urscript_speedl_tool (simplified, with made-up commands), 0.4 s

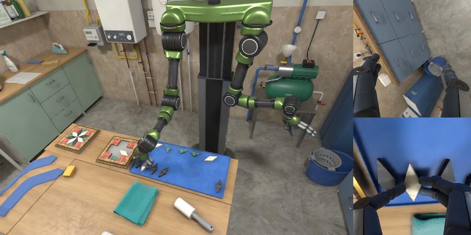R -291 1007 741, 0 100 -1, 94 0 -34, 23, tips 0 -20 129, 12 20 131, -12 20 130. L 687 922 848, 59 71 -38, -39 66 64, 126, tips 0 75 145, 12 -74 147, -12 -74 147. Base. Camera 1874, -6 65 76, 100 9 0

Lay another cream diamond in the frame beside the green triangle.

right: speedl(in_tool([0.003, -0.052, -0.050, 0.00, 0.00, 0.09]), a=5)
right: rq_move(238)
right: set_thumb([0.000, 0.000, 0.000])
right: set_index([0.000, 0.000, 0.000])
right: set_middle([0.000, 0.000, 0.000])
left: speedl(in_tool([0.000, 0.000, 0.000, 0.00, 0.00, 0.00]), a=5)
left: rq_move(0)
left: set_thumb([0.000, 0.000, 0.000])
left: set_index([0.000, 0.000, 0.000])
left: set_middle([0.000, 0.000, 0.000])
set_base([0.000, 0.000, 0.000])
